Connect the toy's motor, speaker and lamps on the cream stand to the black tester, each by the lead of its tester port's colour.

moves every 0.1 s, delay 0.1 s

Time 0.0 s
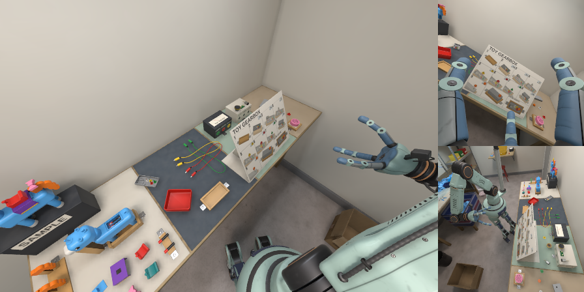C551 R604589326420508560560499580142t500418647i571541647m429541647e596522273

hold
R500497500
R500489501e500490499
R500480501e501480499
R500475502501500500500e502474499
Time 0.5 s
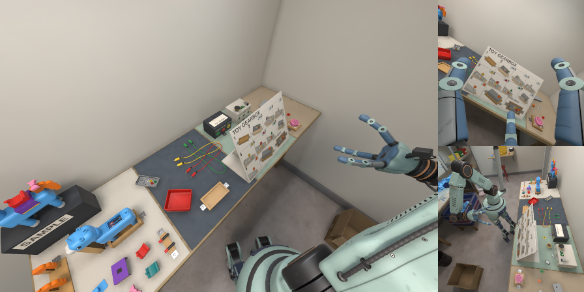C551 R604588326420508560560499580142t500418647i571541647m429541647e595521274

R500475502e502474498
R500478500e503475498
R500486499499500500500e507479499
R500496499e507488500
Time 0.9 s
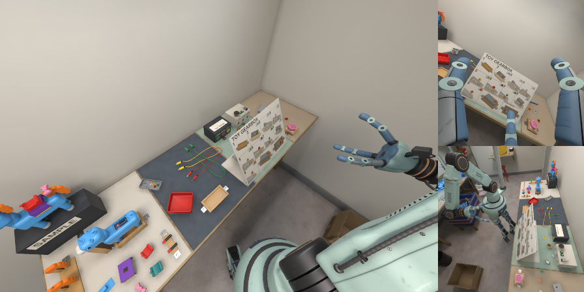C551 R604589327420507560560499580142t500418647i571541647m429541647e597521273

R500501499
R500502498
hold
hold
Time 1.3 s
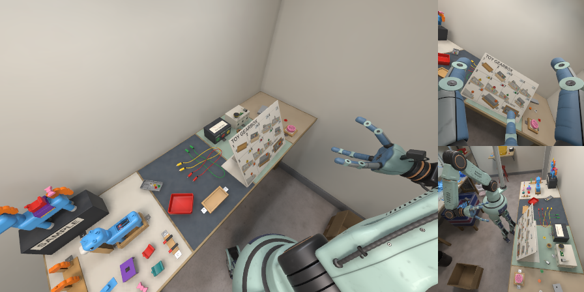C551 R604591327420507560560499580142t500418647i571541647m429541647e598521274

hold
B502499506
B504496518
B507492532
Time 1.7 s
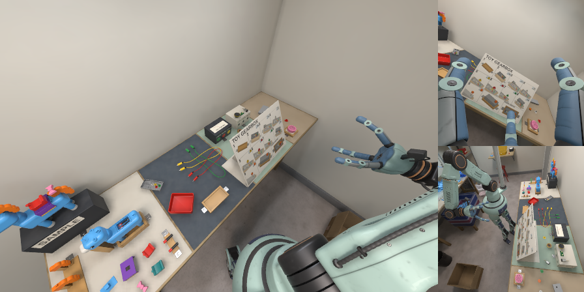C551 R604590327420508560560499580142t500418647i571541647m429541647e598521274

B510489544
B512487555
B514485563
B516484571
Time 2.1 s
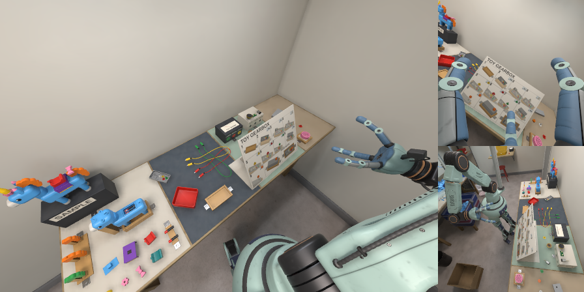C551 R604590327420507560560499580142t500418647i571541647m429541647e598521273

B517483574
B517483574
B516484572
B515485567
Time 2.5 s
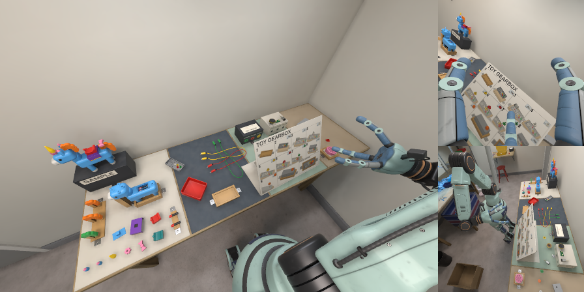C551 R604591327420507560560499580142t500418647i571541647m429541647e597521273

B514486560
B511488551
B509491540
B506494527
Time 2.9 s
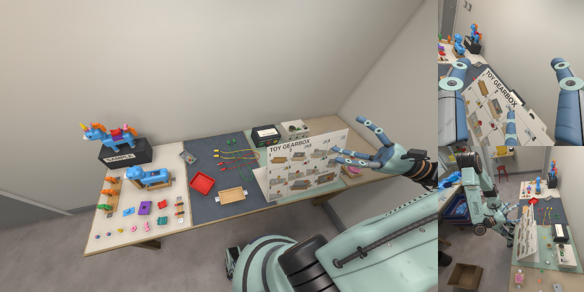C551 R604591327420507560560499580142t500418647i571541647m429541647e597521273

B503497514
hold
hold
hold
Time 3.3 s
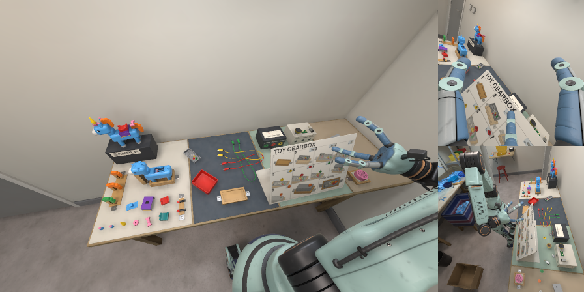C551 R604591327420507560560499580142t500418647i571541647m429541647e598521273

hold
hold
hold
hold
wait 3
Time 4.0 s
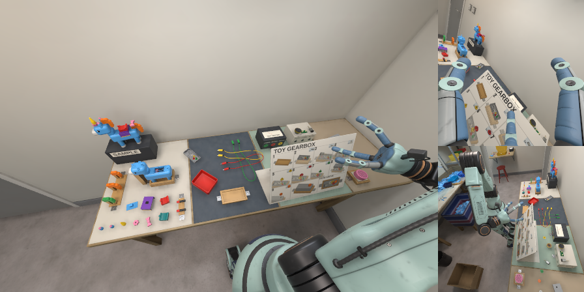C551 R604591327420507560560499580142t500418647i571541647m429541647e598521273

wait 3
R500500501500499499500t500501500i499500500m501500500
R500501503498497495500t500512500i490494500m510494500
R500503507495494489500
R500505514492489480500t500511499i491495499m509495499
R500507520490485471500t500507499i491495499m509495499
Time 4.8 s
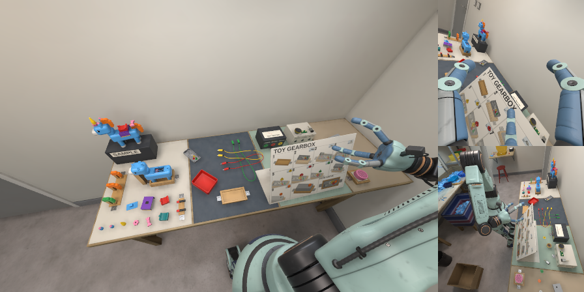C551 R604592329418520553554496584126t500429647i561535647m439535647e594520275

R499511527487481463500t500506500i490495500m510495500
R497513531487480458500t500505500i490494500m510494500
R497515534489480456500t500505500i489494500m511494500
R497516534491481456500t500507500i490494500m510494500
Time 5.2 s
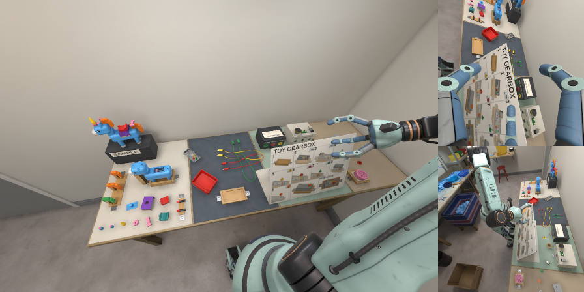C551 R604598340434571523523491597104t500437647i550529647m450529647e580516280

R498517534494481459500t500508500i490494500m510494500
R498518531496483463500t500509500i490494496m510494496
R498519526498486471500t500509500i490494492m510494492
R498519521500487478500t500509500i489494488m511494488
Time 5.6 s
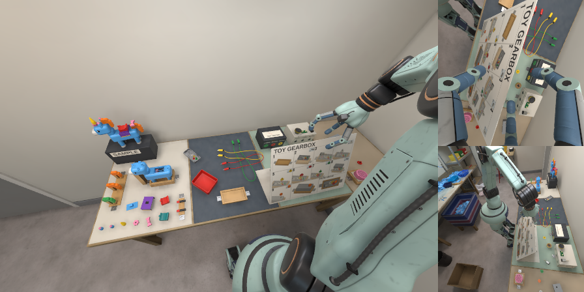C551 R605606354481598503491495599078t500447646i538522645m462522645e569515285

R499518515500491485500t500510498i489494490m511494490
R499515509499494490500t500512493i496497494m504498494
R499511504499497496500t500512489i497498497m503498497
R500508501499499499500t500512489i497498499m503498499
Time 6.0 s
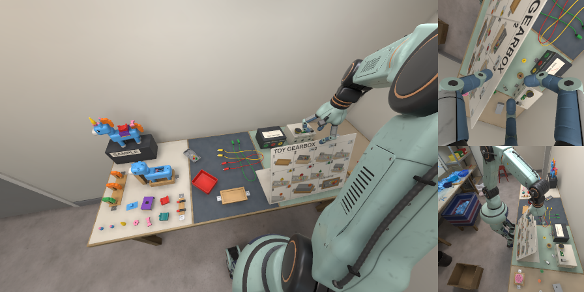C551 R605613360501600501478499597052t500460642i527516633m473516633e567516289

Rt500511494i497498498m503498498
Rt500511498i486492492m514492492
Rt500497501i499500500m501499500
Rt500497498m498501502
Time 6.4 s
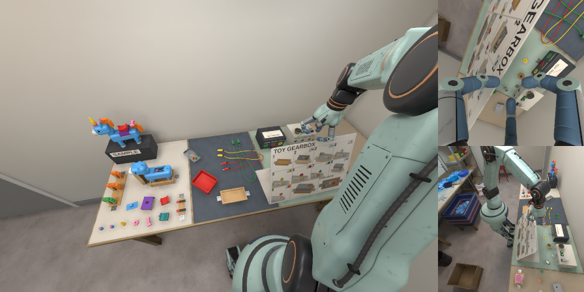C551 R605615360501600501477500597031t500474634i519511629m481511629e567516290

Rt500498498
Rt500502498
R500501500t500504498i491494495m509495495
R501503498t500501500i499499500m501499500
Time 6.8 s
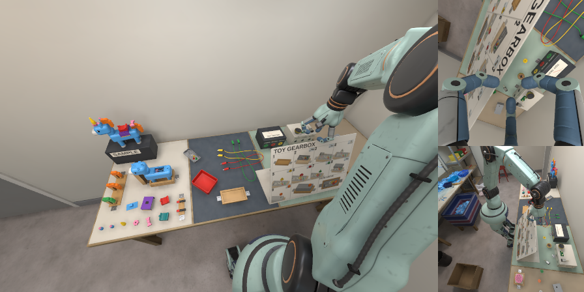C551 R605615360501600501478500597039t500471632i523514632m476514632e567517290

R502507496t500504500i499499500m502499500
R503511494t500501501i504502503m496502503
R504514493m498501501
R504514492500501501500
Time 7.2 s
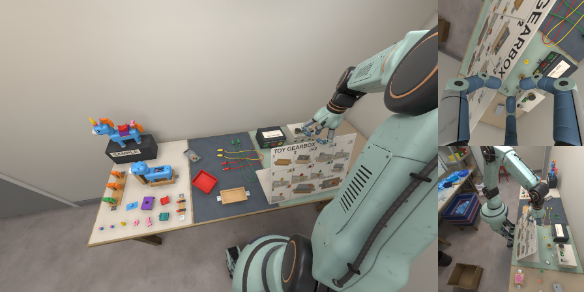C551 R606619358501600501477500597034t500474633i522512632m479512632e568517290

R503513492
R502513492
R502513492
R502511493
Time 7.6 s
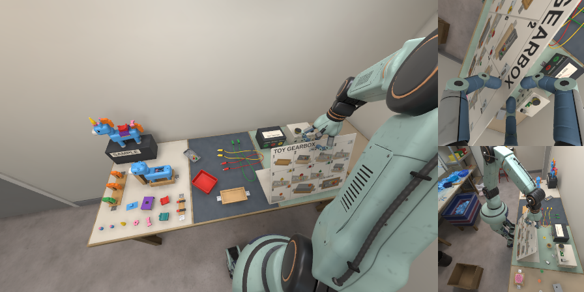C551 R607625355500600501478499598035t500474633i522513633m478513632e569517290

R501507494
R500503497
R500501499
hold
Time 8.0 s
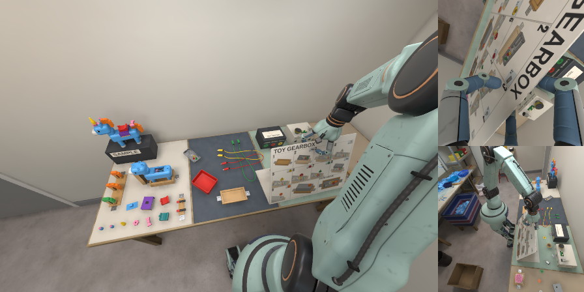C551 R607627353500600501478499598035t500474633i522513633m478513632e569517290

Rt500506500i495498500m504498500
hold
Ri495497500m504498500
Rt500503500i495497500m504498500
Rt500503500i495497500m504498500
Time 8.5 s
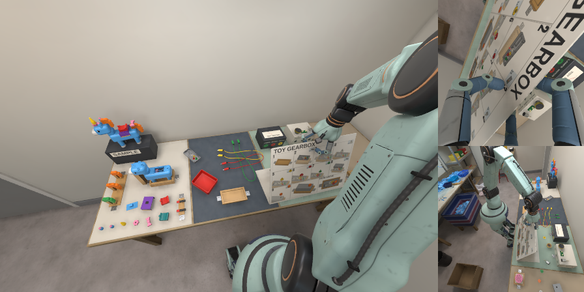C551 R607627353500600501478499598025t500480633i518510633m482511632e569517290

Rt500503500i495497500m504498500
Rt500504500i495497500m504497500
Rt500504500i495497500m504497500
Rt500504500i495497500m504497500
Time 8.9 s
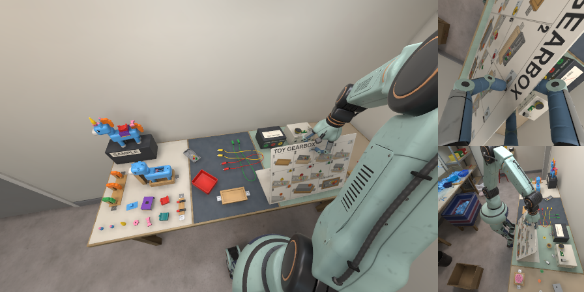C551 R607627353500600501478499598015t500484633i512507633m486508633e569517290

Rt500504500i495497499m504498500
Rt500500499i495497499m505497500
Ri494496499
Rt500499499m505497499
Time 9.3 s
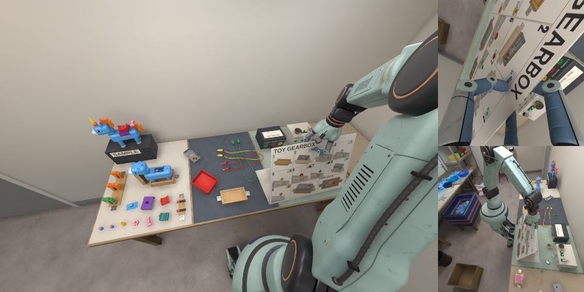C551 R607627353500600501478500598008t500485633i508506634m490506634e569517290

Rm505497499
R500500500t500503499i496497496m504497497
Rt500504498i494496494m505497495
Rt500505498
Rm505497496
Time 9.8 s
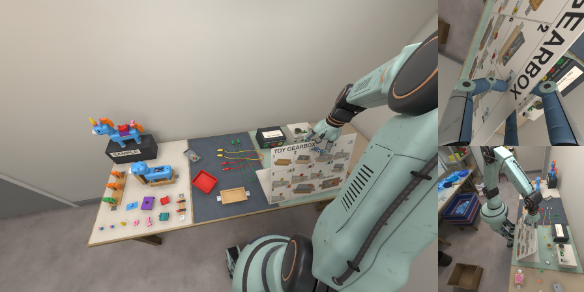C551 R607627353500600500478500598004t500485632i505504634m493505633e569517290

hold
hold
R501498497501500499500
R502497494501499499500
R503494488
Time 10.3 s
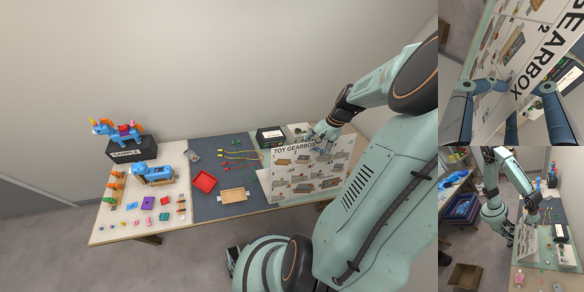C551 R608627352501600501478499598004t500486632i505504634m493505633e569516289

R504492484
R505491479
R506490475
R506489473
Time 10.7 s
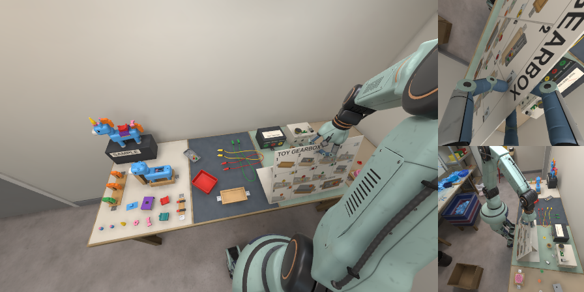C551 R610623344501600501477499597003t500486632i505504633m493504633e567513282

R506489475i494496496
R504488481500501500500t500504497i493496495m506497496
R503484488500502500500t500505497i492495494
R501481496499507500500i492495494m507496495
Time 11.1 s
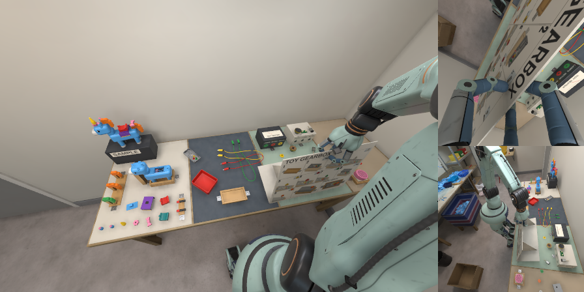C551 R612618334501600502478499598002t500487632i505503633m493503632e564510275

R501480502499512500500t500505497i491495493m508496494
R500480506500520500500t500506497m509496494
R500481507500528500500t500507496i490494492m509495493
R500482505500534500500i489494492m510495493
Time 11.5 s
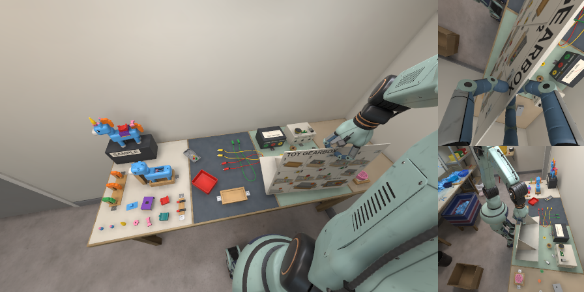C551 R612610335502600501503499600001t500487632i505502633m493503632e563509273

R501484503500538500500t500508495i488493491m511494492
R501486501500540500500i488493490m512494491
R501489500500541501500t500509494i487493489m513494490
R502490499500541501500i486492488
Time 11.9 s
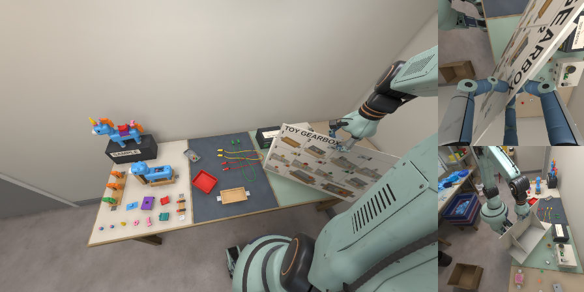C551 R612603337502600500557499582000t500487632i504502633m493503632e562508272

R502492498500541500500t500510493i485492487m514493488
R501495497500542500500t500511493m515493488
R500497497500541500500i484491486m515492487
R500499497500541500500t500512492i484491485m516492486
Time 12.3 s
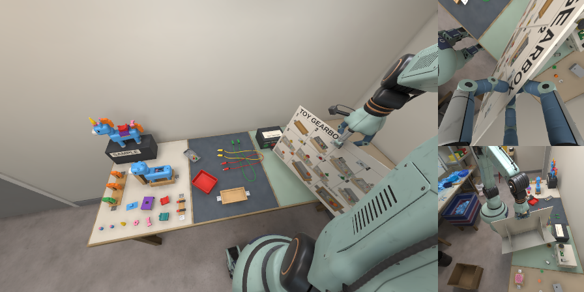C551 R613601336501600500594499533000t500488632i504503633m493503633e562508271

R501500496500541501500i483490484
R500503496500541501500t500512491m517491485
R500505497500540500500i482489482m518491484
R499507499500541500500t500513490
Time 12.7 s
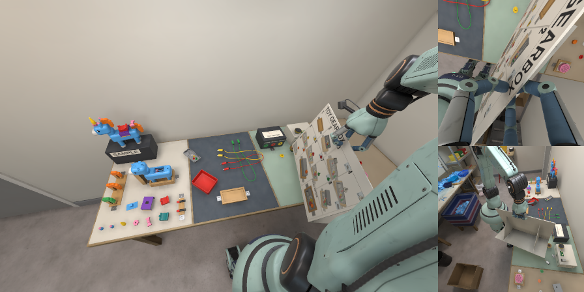C551 R613602334500600500596500473000t500488632i504503633m493503633e562508271

R499509500500542500500t500514490i481489481m519490483
R499511501500542500500t500514489m519490482
R498513502500540500500
R498516504500536500500
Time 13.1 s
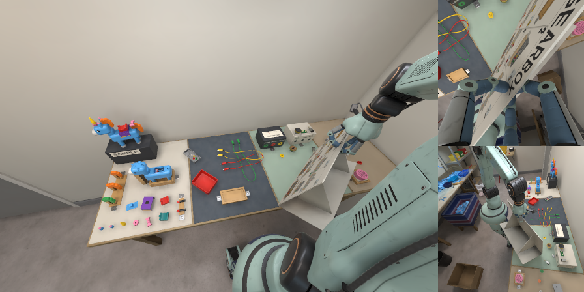C551 R612606334500600500562500421000t500488632i504503633m494503633e563509272

R497517506500531500500
R498518505500523500500
R499518502500516500500
R500517496500509500500
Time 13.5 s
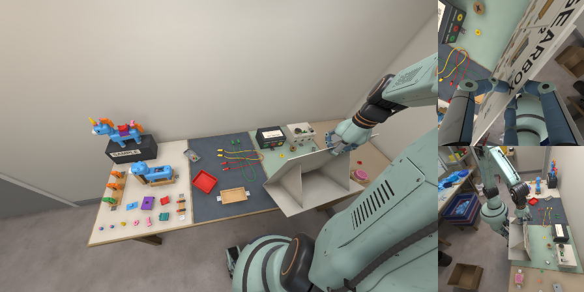C551 R612615336500600501524501403000t500488632i504503633m494503633e565510276

R502514489
R504511480500501500500
R505512474t500513491
R505514472
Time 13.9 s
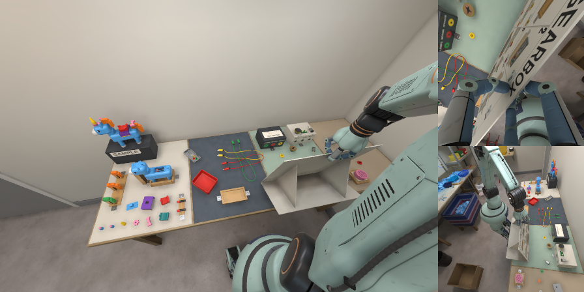C551 R613619331500600502519502402000t500489631i504504633m494504633e565509274

R505514471i481487481
R505514473
R504513477
R503511482
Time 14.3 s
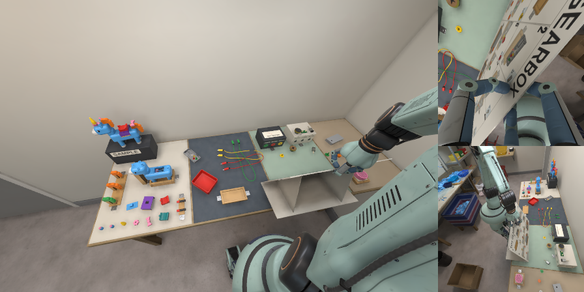C551 R615623318500600502519502402001t500489630i504505633m494505633e564508270

R502509487
R502506491
R501504495t500512493m518487482
R500503498t500509495i484488484m515489485
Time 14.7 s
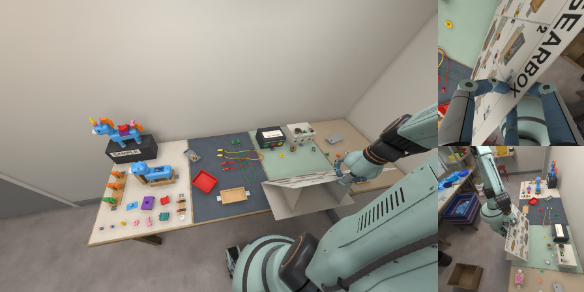C551 R616626313500600502519502402001t500489630i504505634m494506634e564508269

Rt500507497i487489488m512491489
Rt500504499i491491492m509493493
Rt500502500i494493494m505495495
R500502500
R501504498
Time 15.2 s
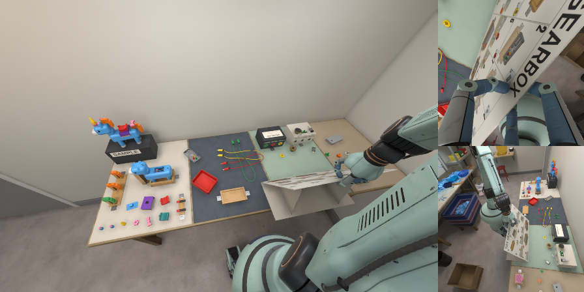C551 R616626312500600501519501402002t500489630i504506635m493506634e564508269

R501506496t500502500i494494494
R501506494t500498501i500497496m500497497
R501507493t500491503i511504498m491503499
Rt500486504i518508499m485507499
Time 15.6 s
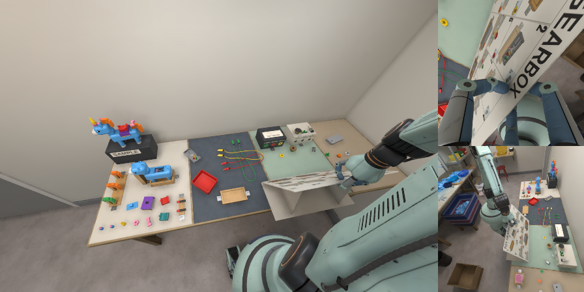C551 R617627310500600501519501402006t500485630i507505633m491506632e565508268

Rt500487503i518509500m484508500
Rt500490501i512506500m490506500
Rt500494500i505502500
Rt500499500
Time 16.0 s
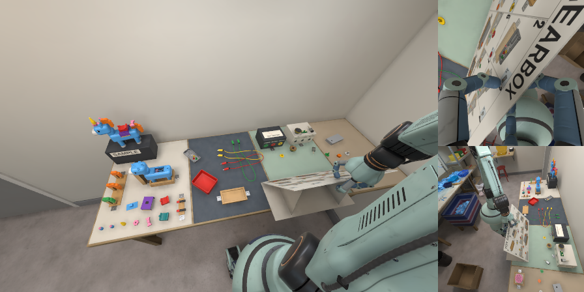C551 R617628309500600501519501402039t500471633i523514633m477513632e565508269

Rt500502499
hold
hold
R501498498
R502495497501501499500
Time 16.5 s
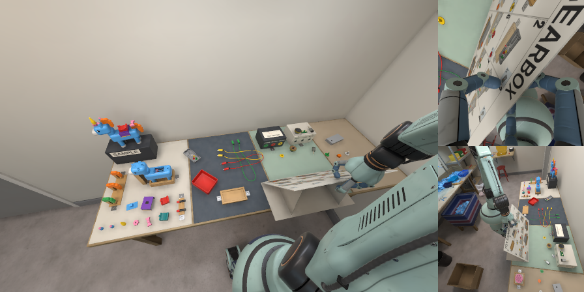C551 R617628309500600501519501402038t500473632i524513633m477514632e565508269

R503490496502502497500
R504485494503503496500
R505481493503503496500
R506478494504502495500
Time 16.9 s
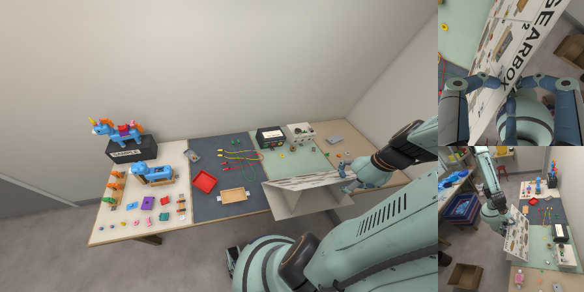C551 R619622307505600505515504401038t500473632i524513633m477514632e560506263

R505478499504500495500
R502481506503496495500
R499489515502488496500
R496497523500479497500
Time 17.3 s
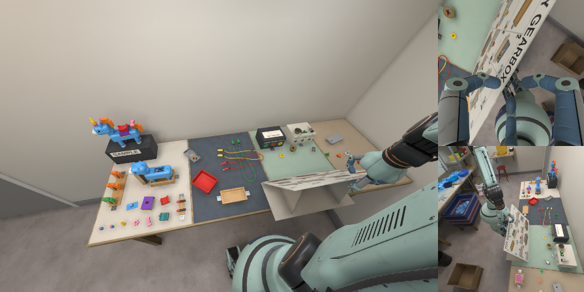C551 R620614309512599510523507403038t500473632i524513633m477514632e554505259

R493506529497470498500
R491514532495464499500
R490521535495457500500
R489525536495453500500
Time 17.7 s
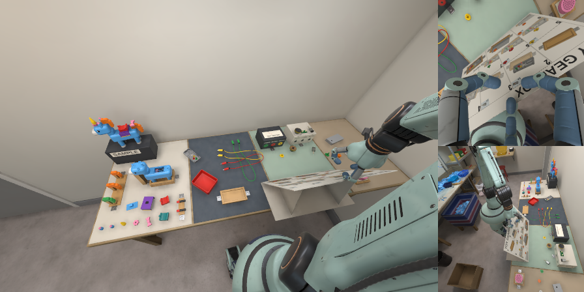C551 R616619323508599509570500429038t500473632i524513633m477514632e561507267

R489526535495453500500
R489526534495453500500
R489526534496452500500
R489526534497453500500
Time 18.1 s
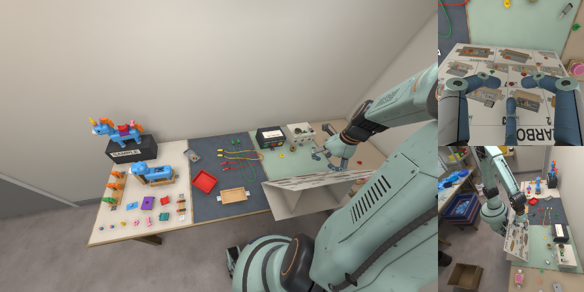C551 R611631339504600504600496494038t500473632i524513633m477514632e568513282

R489526535498454500500
R488527535499453500500
R488527535499453500500
R489526535499454500500
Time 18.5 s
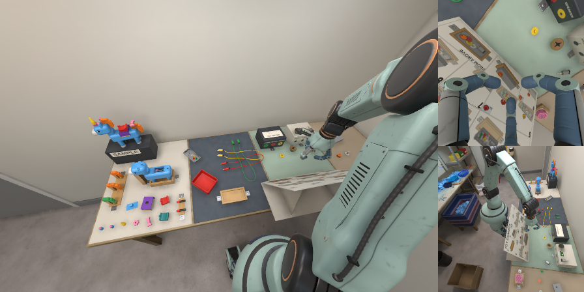C551 R606643354502600502579497561038t500473632i524513633m477514632e572522297

R489526535500455500500
R488527535501454500500
R489527533501456499500
R490527531501459499500
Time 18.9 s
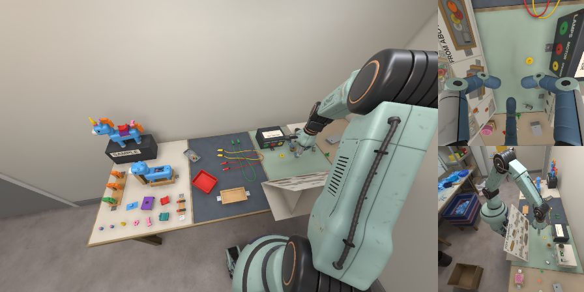C551 R601654369501600502524498597038t500473632i524513633m477514632e573533310

R492526526500466499500
R494524520500473500500
R495521514500482500500
R497517508500489500500
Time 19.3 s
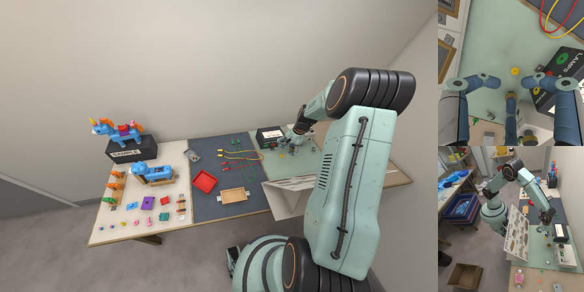C551 R598665378501600501482499598038t500473632i524513633m477514632e573543319

R499511504500495500500
R500507501
hold
R500501499
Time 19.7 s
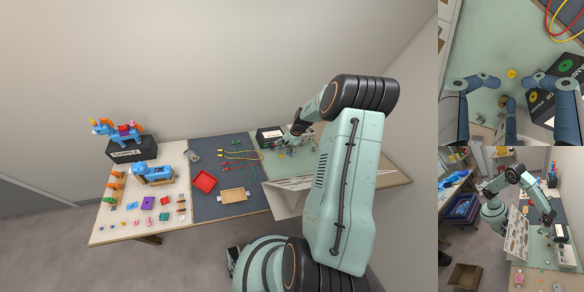C551 R598669380501600501478499598038t500473632i524513633m477514632e573546321

hold
hold
hold
R501504501
R501510502
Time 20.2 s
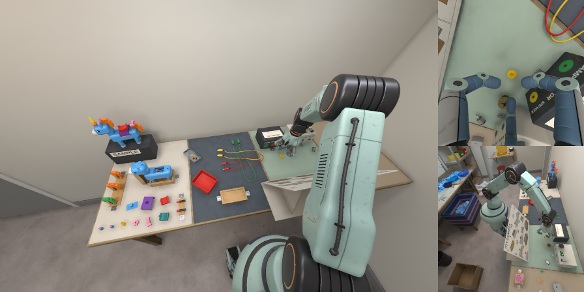C551 R598669380501600501478499598038t500473632i524513633m477514632e574546321

R502517503499500500500
R502520504
R502520503
R502517503500500500500
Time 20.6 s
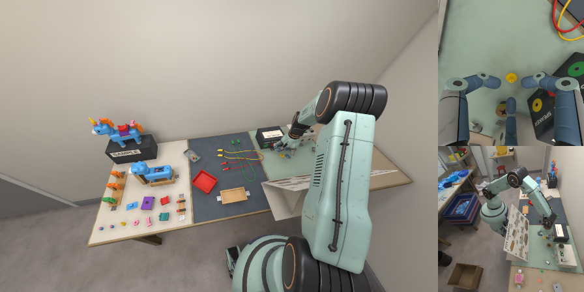C551 R599677381501600500478500598038t500473632i524513633m477514632e575552324

R501515501
R500513500
R500511500
R500511500
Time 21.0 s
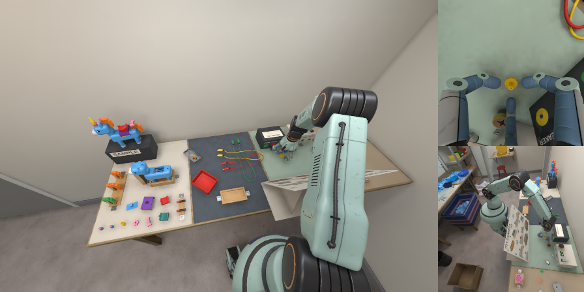C551 R599683381501600500478500598038t500473632i524513633m477514632e576557326

R500509500
R500506500
R500503500
Ri500501501
